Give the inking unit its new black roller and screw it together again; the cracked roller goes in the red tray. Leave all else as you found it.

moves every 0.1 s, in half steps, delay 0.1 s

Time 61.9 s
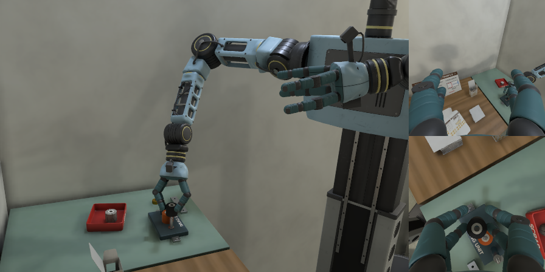C518 R481634483495590457401500512028t518478631i519522631m481524631r481476632e506525549 L540531405404522514514497599112t519566631i519434631m481434631r481566631e648568377

Rr500508498
Rm500492498
R504502503
R503506505r500509498
R503510505m500491498
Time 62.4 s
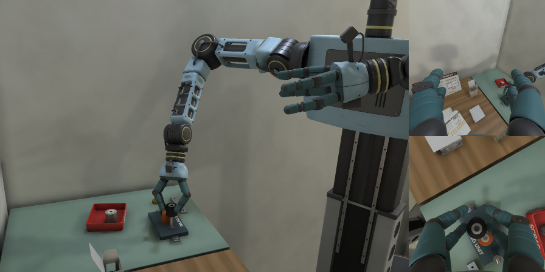C518 R481634483495590457401500512028t518478631i519522631m481524631r481476631e506525549 L540531405404522514514497599112t519566631i519434631m481434631r481566631e648568377

R501512504
R502512502r500510497
R502512500
R502512500m500490497
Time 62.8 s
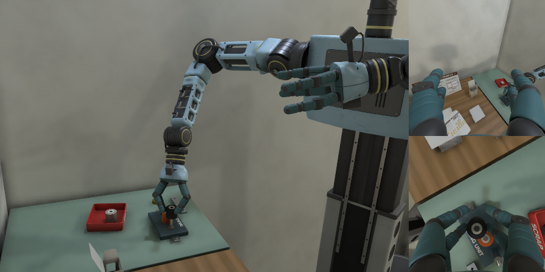C518 R481637484495590457401500512028t518478631i519522631m481524631r481476631e508529551 L540531405404522514514497599112t519566631i519434631m481434631r481566631e648568377

R502512500r500510497
R504512501r500511497
R504512501m500489497
R504512501
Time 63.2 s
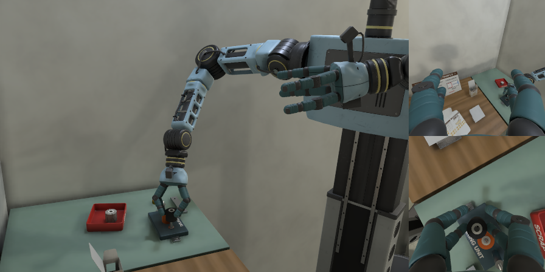C518 R481639484495590457401500512028t518478631i519522631m481524631r481476631e510534553 L540531405404522514514497599112t519566631i519434631m481434631r481566631e648568377

R502510500
R502512500r500512497
R502512500m500488497
R504512501
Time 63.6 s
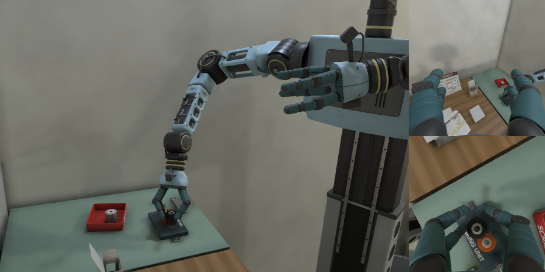C518 R481642484495590457401500512028t518478631i519522631m481524631r481477631e512539555 L540531405404522514514497599112t519566631i519434631m481434631r481566631e648568377

R504512501
R502512500m500487497r500513497
R502512500
R502510500m500487496
